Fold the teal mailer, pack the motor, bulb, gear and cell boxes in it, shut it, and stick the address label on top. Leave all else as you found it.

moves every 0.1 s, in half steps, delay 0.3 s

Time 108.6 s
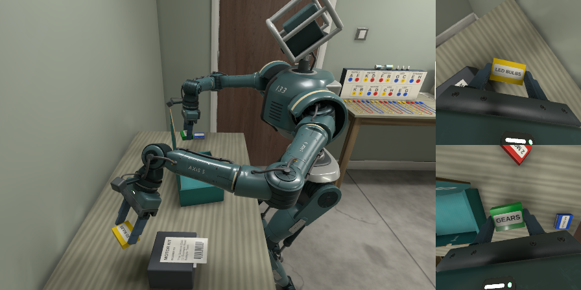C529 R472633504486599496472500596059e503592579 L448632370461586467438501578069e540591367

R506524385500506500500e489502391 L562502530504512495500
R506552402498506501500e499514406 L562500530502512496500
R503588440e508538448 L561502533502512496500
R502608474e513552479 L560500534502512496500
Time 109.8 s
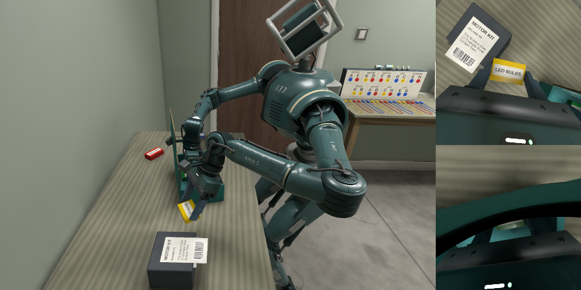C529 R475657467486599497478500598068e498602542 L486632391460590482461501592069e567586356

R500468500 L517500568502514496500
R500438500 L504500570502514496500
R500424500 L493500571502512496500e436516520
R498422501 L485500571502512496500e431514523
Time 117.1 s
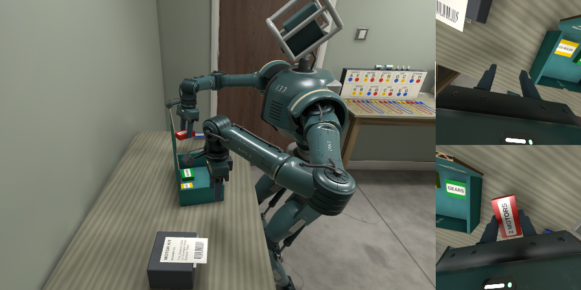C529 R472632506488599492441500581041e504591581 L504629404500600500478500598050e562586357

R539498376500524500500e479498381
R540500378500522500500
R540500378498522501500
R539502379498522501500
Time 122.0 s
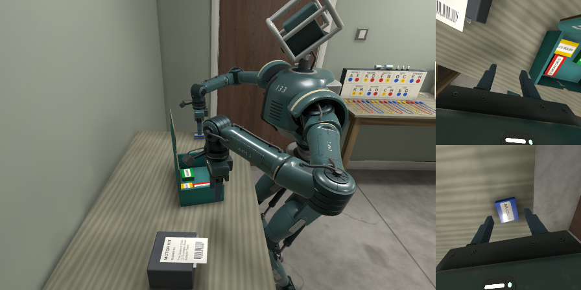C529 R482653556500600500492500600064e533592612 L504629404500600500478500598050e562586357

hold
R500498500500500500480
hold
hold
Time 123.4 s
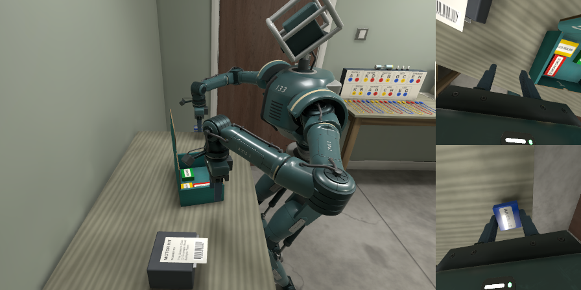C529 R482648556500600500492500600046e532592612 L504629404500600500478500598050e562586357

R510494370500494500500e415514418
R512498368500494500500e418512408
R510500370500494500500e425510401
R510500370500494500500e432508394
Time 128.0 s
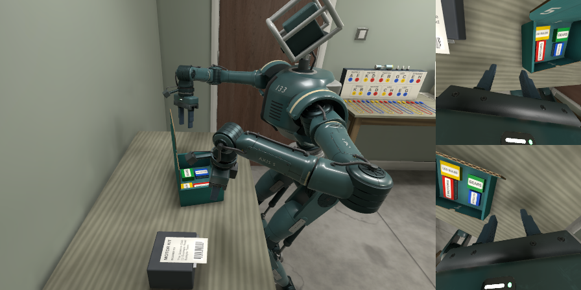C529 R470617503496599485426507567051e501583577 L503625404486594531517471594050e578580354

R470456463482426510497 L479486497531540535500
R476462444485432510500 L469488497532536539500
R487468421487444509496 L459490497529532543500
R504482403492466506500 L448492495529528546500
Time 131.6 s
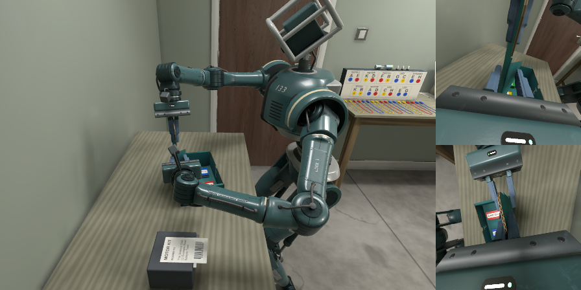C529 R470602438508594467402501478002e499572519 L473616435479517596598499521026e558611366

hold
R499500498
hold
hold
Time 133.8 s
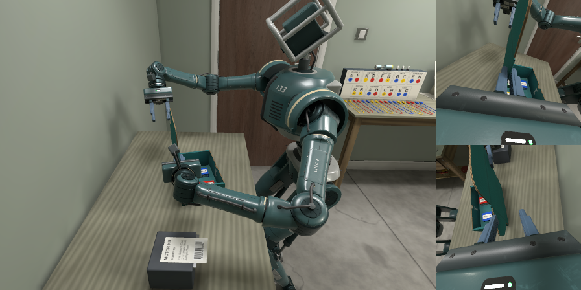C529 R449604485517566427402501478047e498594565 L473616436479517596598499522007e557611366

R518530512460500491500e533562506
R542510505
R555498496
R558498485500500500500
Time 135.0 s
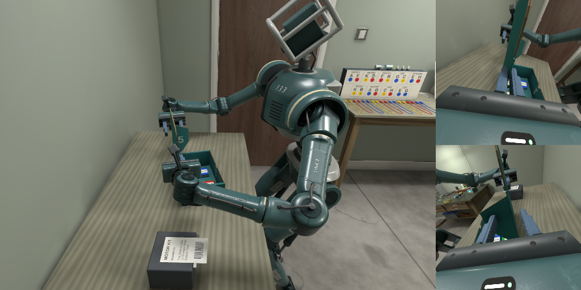C529 R463616478521517404402501479050e513623571 L473616436479517596598499522007e557611366

R500500493
R499500496500500500467
R499500496
R501500494
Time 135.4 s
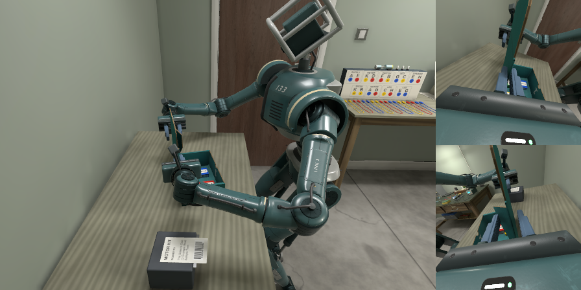C529 R464616470522517404402501478033e511622567 L472616436478517596598499522007e558611366

hold
hold
hold
R511500502497504514500 L511502509497496514500
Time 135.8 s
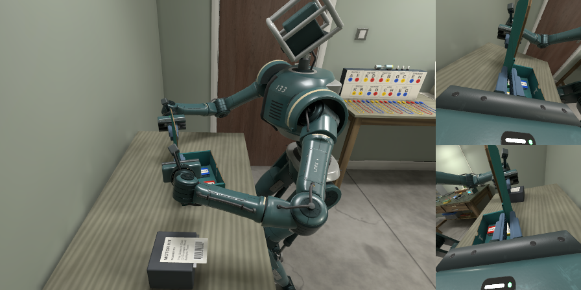C529 R464616469523517404403500477008e511622566 L473616436480517596598499521007e557611366

R523502506495502528500 L522504514495496528500
R530504509494502533500 L528506517492496534500
R529506507494502533500 L528508517492496534500
R528508505492502534500 L527510515492496534500
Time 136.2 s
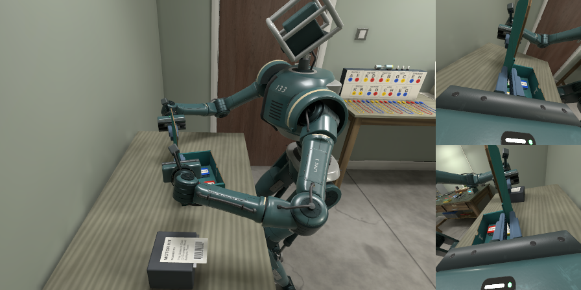C529 R465616469523517404403497477007e511623566 L473616436479517596598502521007e558611366

R528510502492504534500 L526512514492498534500e535498491
R528512502492504534500 L525514512492498534500
R527514501492504534500e529520521 L525516512492498534500
R524516500491504533500 L525518512492498534500
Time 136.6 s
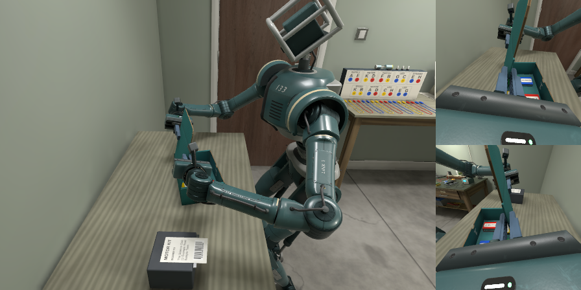C529 R471617472519517403407472477007e516627571 L480617438474517595594527521007e566612364

R524518500491504533500 L524520510492498534500
R524518500491502533500 L522522511492498534500
R522520500491502533500 L522522511494498533500
R522522500491504533500 L521524510494498533500e531516506
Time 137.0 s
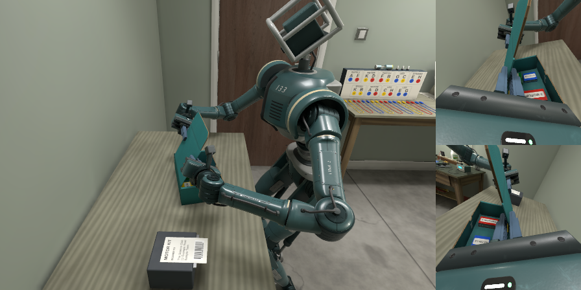C529 R476619473515515402416449479007e522631575 L485620440470515594584550519007e572612362

R521520498491504530500 L518524509494498531510
R513514498494504519500 L512516507496498519506
L504508502500498507518
L501502497
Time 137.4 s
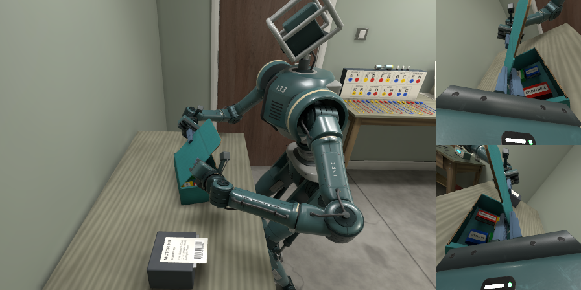C529 R481623474512513402432429482007e529636577 L490624441466513593569570515007e579615363

L502500489500500500510
L511500456e527500501
L516498421500496493500e544502504
L505496419500486471500
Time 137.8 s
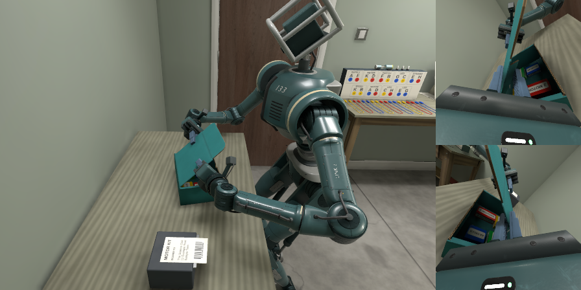C529 R482625474509512401438423485007e532638577 L491626441465511593563577515023e581616364

L488490440497476449496
L475486466496472437500
L470484481496472435494
L470484489496472435500
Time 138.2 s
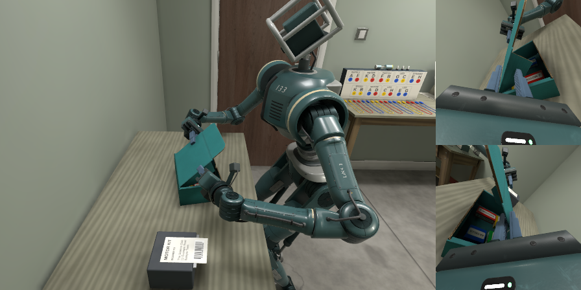C529 R482625474509512401438423485007e532637577 L493626428462515591568571517028e588614363

L470484489495470433497
L472484490495468433500
L473484492496468435497
L474484494496468435500
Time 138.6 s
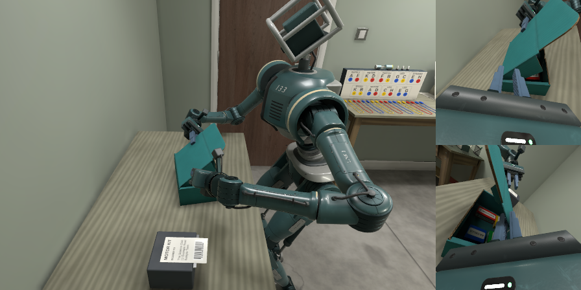C529 R482625474509512401438423485007e532637577 L488622423457537582588535531021e583595356

L474484494496468435497
L476482497495468433500
L482480502492466435500
L489476515487464441500
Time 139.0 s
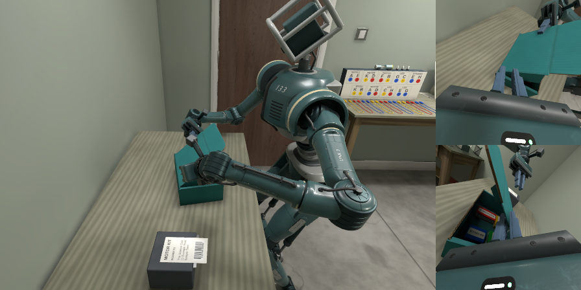C529 R482625474509512401438423485007e532637577 L482619422463559572587494550015e573596357

L496476529480460446496
L509474552470456455500
L521472570459454465500
L530470579454456468500e395456559
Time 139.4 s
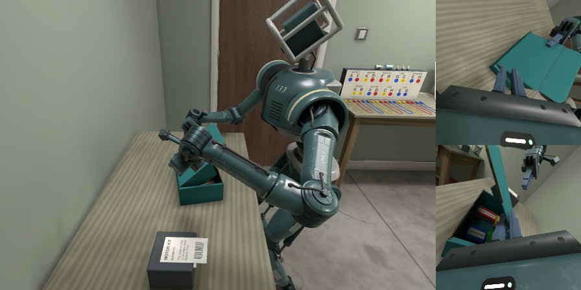C529 R482625474509512401438423485007e532637577 L479616422477575562566465567012e555599362

L532468582454456471495e393428571
L533470584456456474500e405406574
Re505502497 L539474585461458478500e422400577
L544486589475462485500e445410569
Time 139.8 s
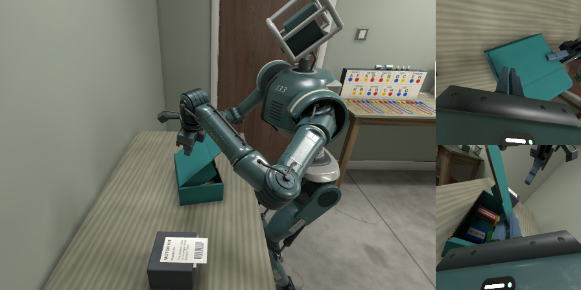C529 R482625474509512401438423485007e532637577 L482610436488594531526473593005e535593371

L548500591490466492500e466420557
L550508591499470496500e477430552
L550510587501474497500e477452555
L531506556502484499500e484478537
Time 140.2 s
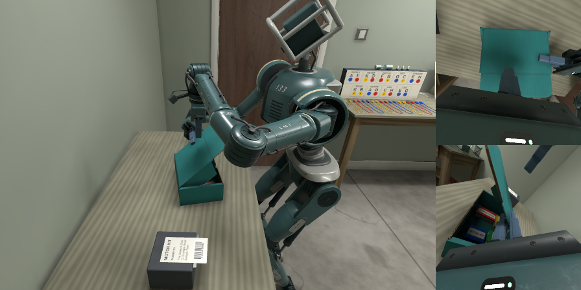C529 R482625474509512401438423485007e532637577 L490605453498600501495499600000e519573387

L512502521
L501500502
hold
hold
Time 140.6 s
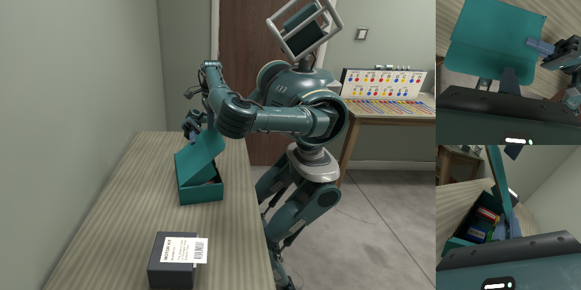C529 R482625474509512401438423485007e532638577 L499606469500600499478501598000e514563397

hold
L512516499500502500500
L523530501500504500500
L527540504
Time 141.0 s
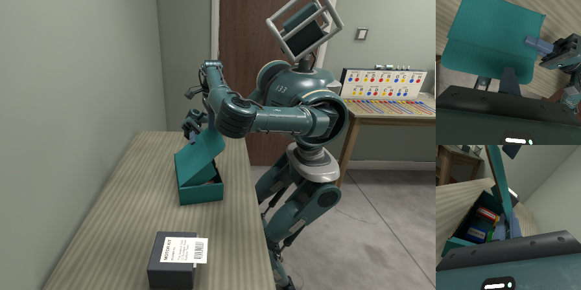C529 R482625474509512401438423485007e532638577 L500606470500600500477500597000e514563397

L521544503
L513548501
L503552501
L493552497
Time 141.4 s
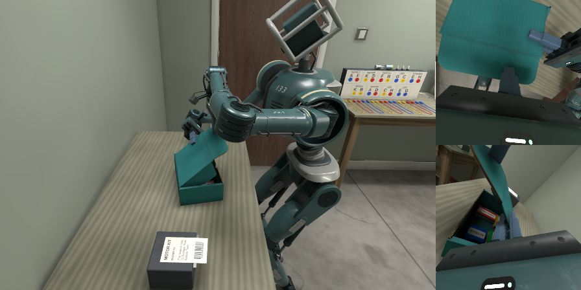C529 R483625474509512401439422485007e532638577 L504612471499600500479500598000e514565396

L485550496
R503502501497500502500 L482546495
R508508502495500511500 L488540496
R510512500493498515500 L491532497
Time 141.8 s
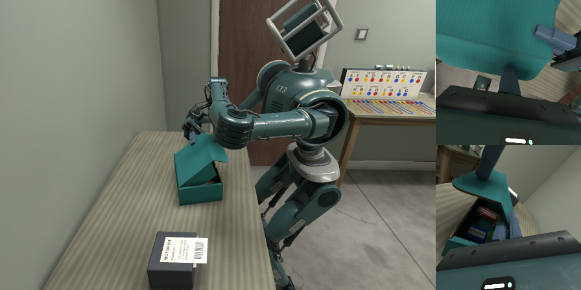C529 R482626474509512401439422485007e532638577 L504621471500600500479500598000e513570396

R513514501494498516500e516508501 L489526498
R513514501494498516500 L489524498
R511514502495496513500 L489524498
R511514502495496513500 L492524498
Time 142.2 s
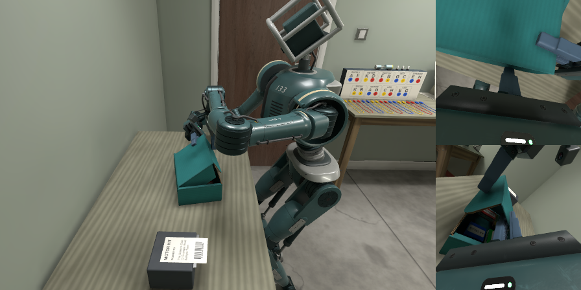C529 R483627474507511401446417487007e534639577 L502628470500600500479500598000e513574395

R513516501494496516500 L497526499
R513520501495496521500 L503526501
R513520501495496521500 L507522500
R510514500 L514500500
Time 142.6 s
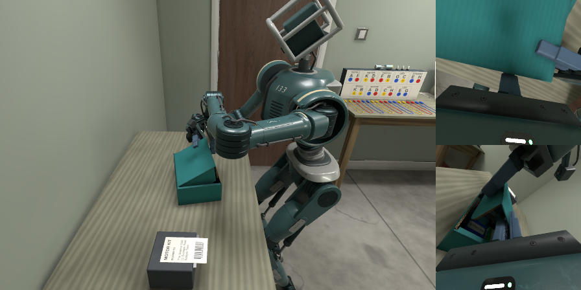C529 R485630475506509401456411489007e537641577 L502633470501600500479500598000e513577395

R507508500498498504500 L518474498e502482496
Re502502499 L513456491e507470488
L506454484
L488464482
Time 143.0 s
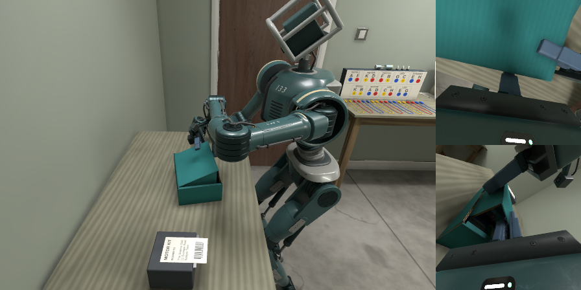C529 R486633475506508400467406491007e540643576 L504635470500600500479500598000e513579395

L469476483
L462498487
L464510490
L478512496
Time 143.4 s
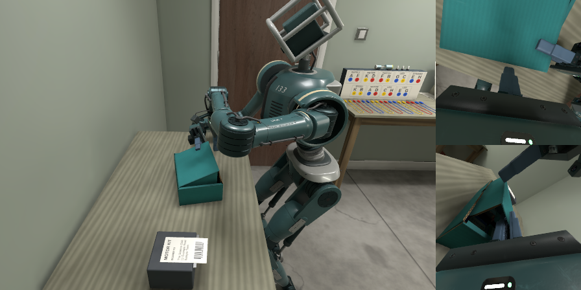C529 R486633475506507400468406491007e540643577 L504627467500600500479500598000e515574393

L492506498
hold
hold
R500502500499498498515
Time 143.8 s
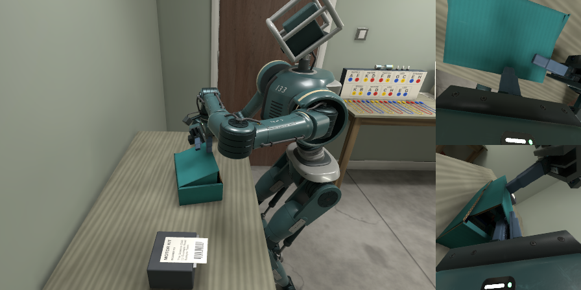C529 R486633475506507400468406491007e540643577 L498628465500600500479500598000e515575392

hold
hold
hold
hold
hold
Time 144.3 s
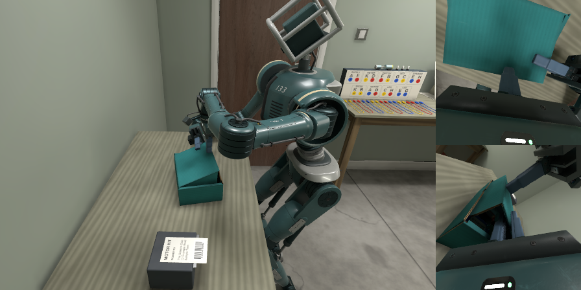C529 R486633475507507400467406491017e540643576 L498628465500600500479500598000e515575392

R496500519500502500500
R488498554500504500500
R481498586497504499500
R479500594497504499500
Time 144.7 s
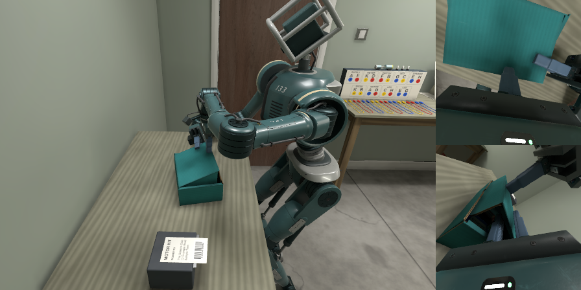C529 R486633475507507400467406491022e540643576 L498628465500600500479500598000e515575392

R481500576505510487500 L502508499
R484496545517520462500e505464557 L503520498500502500500
R487494521524526443497e493450561 L505532497
R489494512525528437500e482444556 L507536495
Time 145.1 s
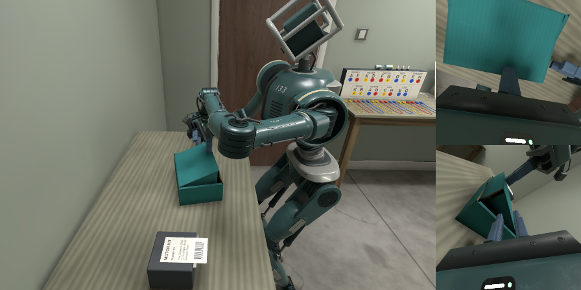C529 R483633492503506400466406493022e545641583 L498628465500600500479500598000e515575392

R489494512526530436500 L507536495
R490494514526530436500 L505536494
R491492516526530436496 L505530497
R492494517525530434500 L503524498
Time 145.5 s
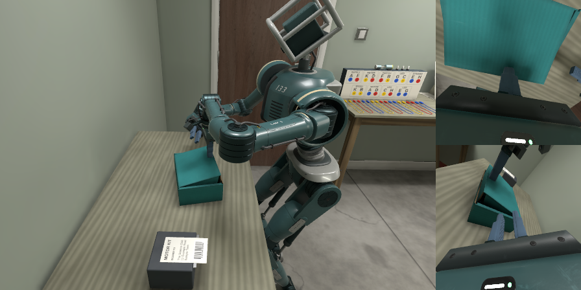C529 R480632497491524403431429489019e544632595 L499634465500600500480500598000e516577391

R494494516526530436500 L502518499
R494494516526530436500 L500516500
R496494515528532438497 L500512500
R496494515528536438500
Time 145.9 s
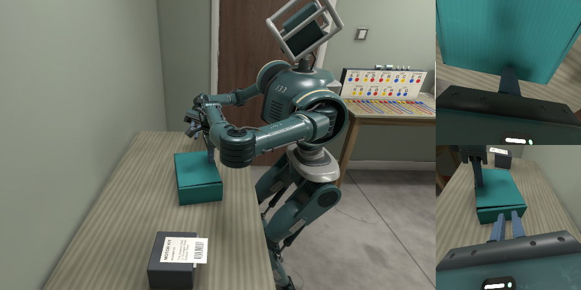C529 R478630500487547413405469498015e537620602 L500640464500600500480500598000e516580390

R497492514530538441500 L500502500
R495492513531540443500
R495492511533544449497
R497492509536548454500
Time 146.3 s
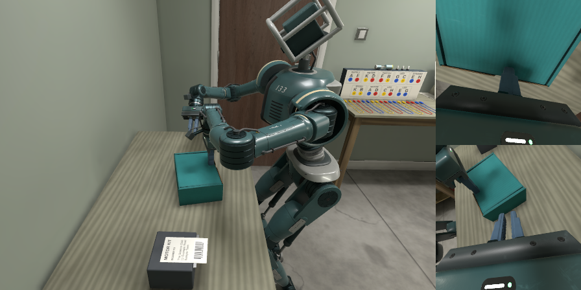C529 R477629503492568427403511520012e528613600 L500642464500600500480500598000e516582391

R497492507539550461500
R496492505541552467500
R495494503545554477500
R494494502549556483500
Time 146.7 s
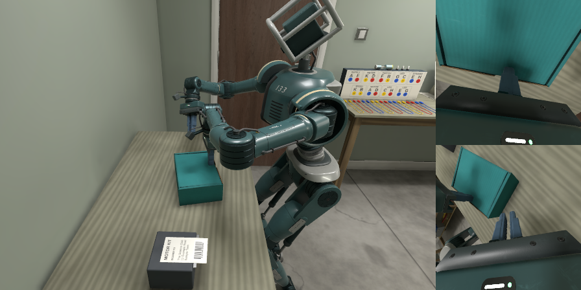C529 R477627506499585447424534555008e518607594 L500642464500600500480500598000e516582391

R496492501550554488492e448446438
R497490499551554489500e451426439
R498492501542544493500e463428450
Re483458475
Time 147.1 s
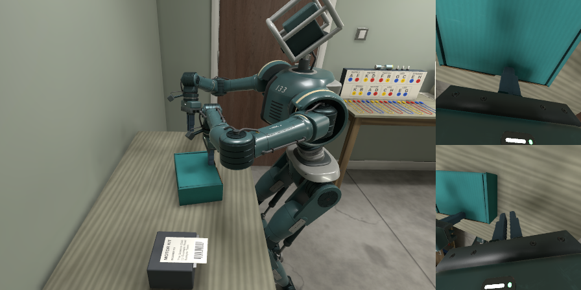C529 R476626506499596473452523585008e508600584 L500642464500600500480500598000e516582391

R500500500504506499500
hold
hold
R500500500
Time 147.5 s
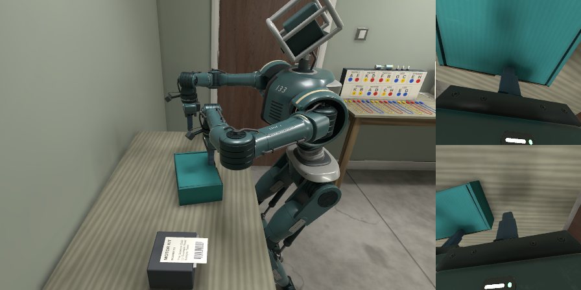C529 R475624506500600501480499598000e500587574 L500642464500600500480500598000e516582391

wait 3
L500454490497506502510
L502412474492512506517e510444483
L504418439481524515500e523440470
L504456403471538525512e541456450
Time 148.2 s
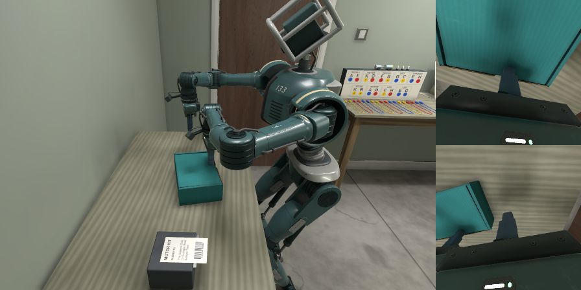C529 R475624506500600500481500598000e500587575 L500642464500600500480500598000e516582391

L496480384466546528500
L486488381464546529500
L470488382463546530500
L459488383463546530500
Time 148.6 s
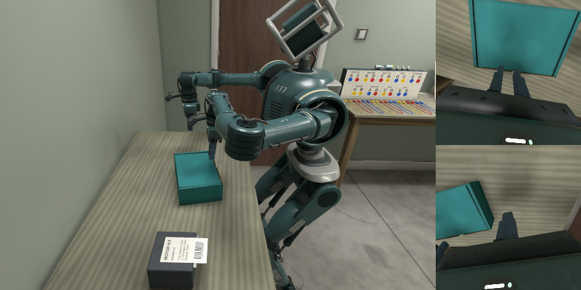C529 R475624506500600500481500598000e500587575 L500628452488599489496511599025e521571384

L449488382462546529500e594504431
L447488384463546528500e605508438
L448488385464546529500
L452490387463548530500
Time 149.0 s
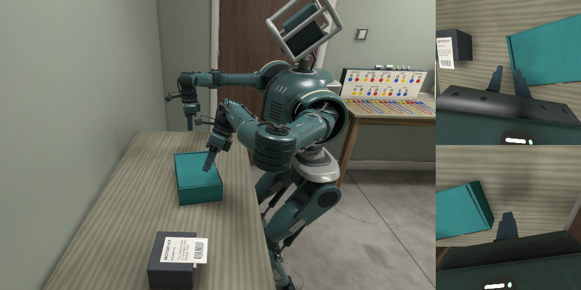C529 R475624506500600500481500598000e500588575 L495625428461588473523538590025e536570370

L472500388463548530500
L500508393464546529500
L537512405466544528500
L566514416468542527500
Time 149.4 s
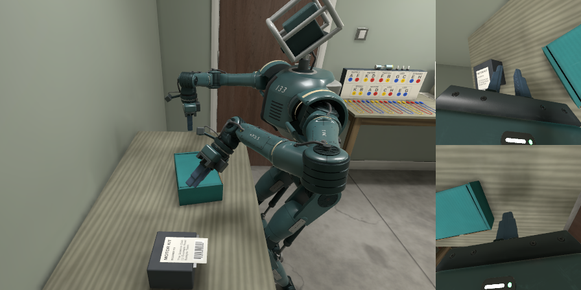C529 R475624506500600500481500598000e500587575 L484623404434569471539565565025e561574357

L583514424471538525500e701522554
L587512421471538525500
L576512416469540526500
L564518417468542524500
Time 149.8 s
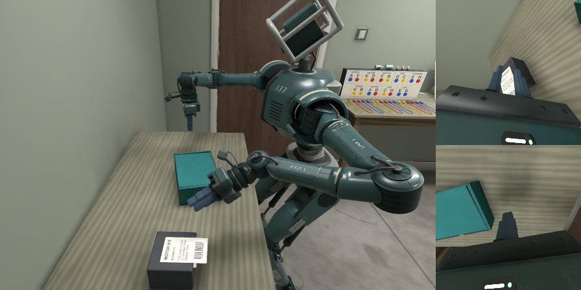C529 R475624506500600500481500598000e500587575 L489625384414548481540585534025e599582356

L540514448480528516500
L515508483
hold
hold
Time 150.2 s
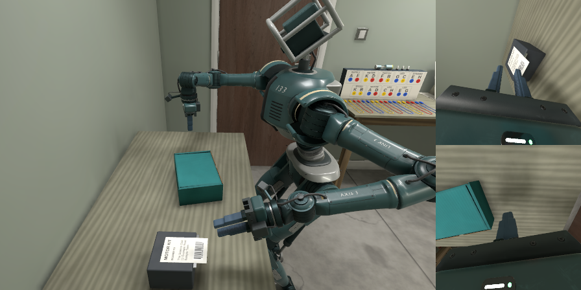C529 R475624506500600500481500598000e500588575 L505628366404529498529596504025e629589372

hold
hold
L498498501
hold
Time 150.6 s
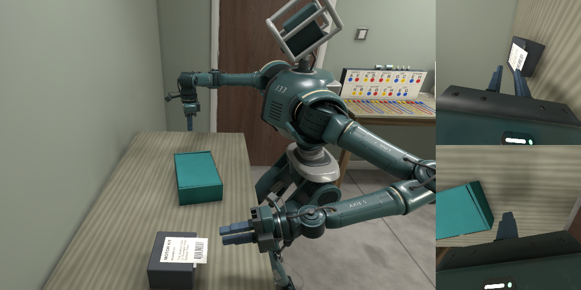C529 R475624506500600500481500598000e500588575 L507629364403526502526597499025e631592374

L500498500
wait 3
L490528500
L478554500
L464560500
L454548500
